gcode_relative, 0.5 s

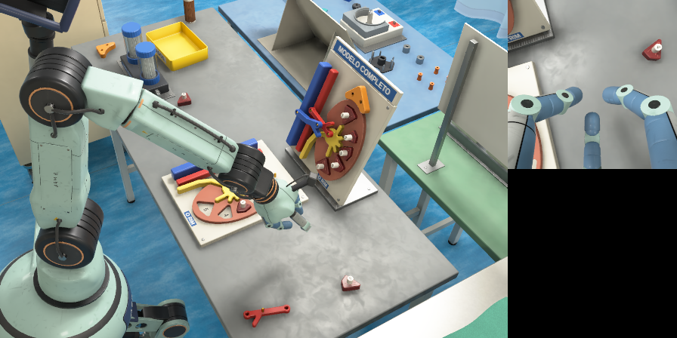R 443 -43 132, 50 10 -86, -41 -85 -33, 26, tips 0 -21 146, 18 11 147, -18 10 146. Base. Camera 194 -767 1104, 14 67 -73, 98 -20 0

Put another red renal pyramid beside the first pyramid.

G91 G1 X44.6 Y-66.0 Z-16.8 A23.1 B0.4 C-35.2 S26.7
